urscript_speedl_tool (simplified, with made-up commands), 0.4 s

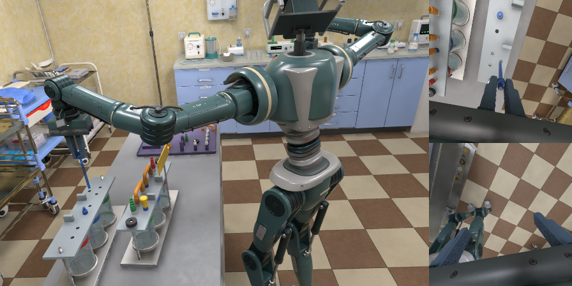R 408 392 1498, 0 100 0, 78 0 63, 110. L -435 448 834, 0 100 1, -100 0 0, 14. Base. Camera 731, -3 46 89, 100 5 0

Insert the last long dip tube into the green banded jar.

right: speedl(in_tool([0.000, 0.000, 0.000, 0.00, 0.00, 0.00]), a=5)
right: rq_move(0)
left: speedl(in_tool([-0.001, 0.001, 0.025, -0.02, 0.02, 0.00]), a=5)
left: rq_move(232)
set_base([0.000, 0.000, 0.000])
